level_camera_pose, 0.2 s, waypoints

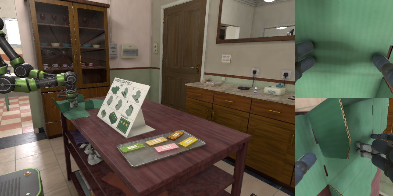R -565 353 1282, -41 64 65, -34 -77 54, 74, tips 0 -46 145, 12 45 147, -12 45 147. L -616 412 1471, 3 100 2, -57 0 82, 79, tips 0 48 146, 12 -48 146, -12 -47 146. Base. Camera 431, 0 24 97, 100 -1 0
R359588570459564565466423554074t500500500i500500500m500500500 L346603618503600502443500582079t500500500i500500500m500500500 B500500500

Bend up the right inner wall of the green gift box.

R365589557479564574483423562075 L345606618503600502443500582078t500500501i500501501m500500501
